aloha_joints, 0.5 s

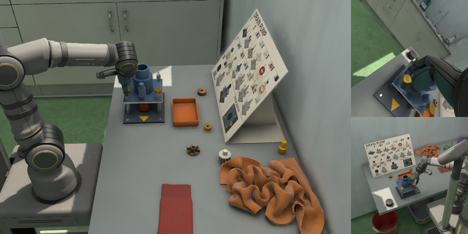R joints -15 -15 15 122 43 63 -83, 266 251 107, 0 0 -100, -11 99 0, 21, tips 11 21 104, 18 54 105, 3 56 105. Torso joints 374. Base. Camera 410 -754 809, 1 77 -63, 100 -3 -1
[-0.264, -0.267, 0.260, 2.136, 0.750, 1.097, -1.451, 0.26, 0.011, 0.021, 0.104, 0.018, 0.054, 0.105, 0.003, 0.056, 0.105, 0.374, 0.000, 0.000, 0.000]

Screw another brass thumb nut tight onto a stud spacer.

[-0.337, 0.074, 0.254, 1.795, 0.578, 1.538, -2.032, 0.26, 0.013, 0.021, 0.104, 0.018, 0.054, 0.106, 0.003, 0.054, 0.106, 0.374, 0.000, 0.000, 0.000]
